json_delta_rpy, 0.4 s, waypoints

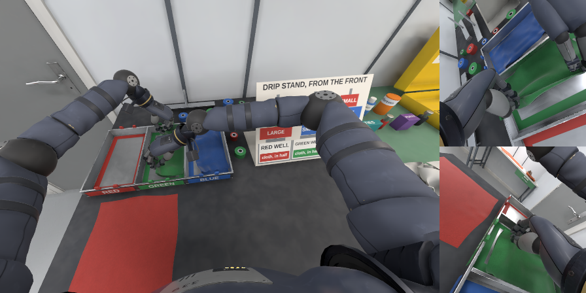R 447 147 51, 0 22 -98, -1 98 22, 0, tips 17 63 118, 21 74 125, 4 79 124, -13 72 122, -28 75 109. L 619 159 53, 0 22 -98, -1 98 22, 0, tips 15 -33 123, 21 -41 122, 4 -44 124, -13 -47 122, -28 -49 109. Base. Head -8 50. Camera 126 -10 506, 64 -9 -77, -14 -99 0

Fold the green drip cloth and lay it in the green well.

{"right": {"position": {"x": -2.3, "y": 20.4, "z": -16.0}, "rotation": {"roll": 4.0, "pitch": 0.0, "yaw": 0.0}, "thumb": {"thumb_x": 0.9, "thumb_y": 4.9, "thumb_z": -2.2}, "index": {"index_x": -0.9, "index_y": -11.8, "index_z": -2.2}, "middle": {"middle_x": -0.1, "middle_y": -1.0, "middle_z": -0.3}, "ring": {"ring_x": 0.1, "ring_y": 0.3, "ring_z": 0.1}, "little": {"little_x": 0.1, "little_y": -0.2, "little_z": 0.0}}, "left": {"position": {"x": -1.7, "y": 20.4, "z": -15.2}, "rotation": {"roll": 4.5, "pitch": 0.1, "yaw": 0.0}, "thumb": {"thumb_x": 2.3, "thumb_y": -13.9, "thumb_z": -4.6}, "index": {"index_x": -0.9, "index_y": 5.6, "index_z": -2.6}, "middle": {"middle_x": 0.8, "middle_y": 3.3, "middle_z": -1.7}, "ring": {"ring_x": 0.0, "ring_y": 0.1, "ring_z": 0.0}, "little": {"little_x": 0.1, "little_y": 0.0, "little_z": 0.0}}, "base": {"forward": -0.1, "left": 0.0, "turn_left": 0.0}}
